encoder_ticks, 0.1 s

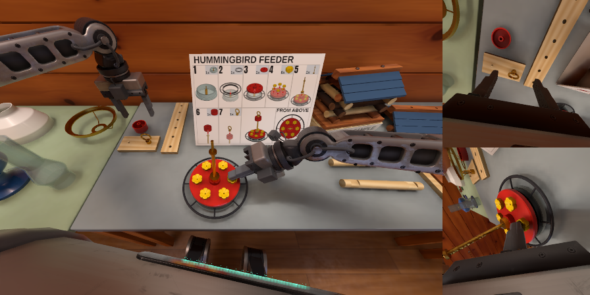R joints 79 44 -103 121 -79 32 -129, 311 12 73, -13 75 -65, 13 -64 -76, 0. L joints 92 64 -91 94 -89 91 -135, 457 350 130, -1 -1 -100, 25 -97 1, 74. Torso joints 356. Base. Head 10 52. Camera 114 13 442, 61 10 -78, 17 -99 0
2950,2546,872,3424,1149,2416,580,0,3092,2772,1016,3117,1040,3083,513,74,356,0,0,2048,2158,2635

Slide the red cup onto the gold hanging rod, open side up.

2948,2540,864,3418,1140,2419,586,0,3063,2757,1012,2994,1023,3054,574,74,355,0,0,2048,2157,2634
